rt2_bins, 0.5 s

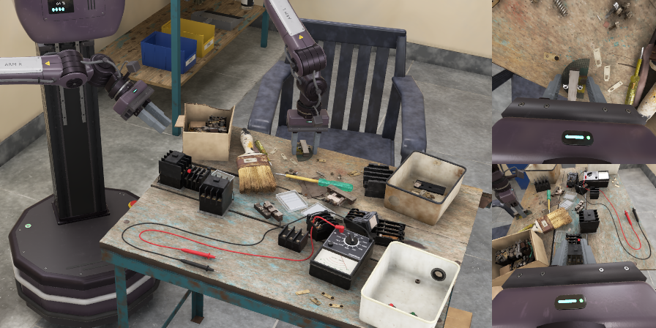R 429 150 167, 56 62 -55, 74 -68 -1, 25. L 433 566 12, 0 0 -100, -29 -96 0, 49. Camera 1922 -282 1086, -76 34 -55, 38 92 5

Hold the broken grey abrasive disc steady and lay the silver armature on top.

0 128 128 128 128 128 128 197 128 128 128 128 128 128 107
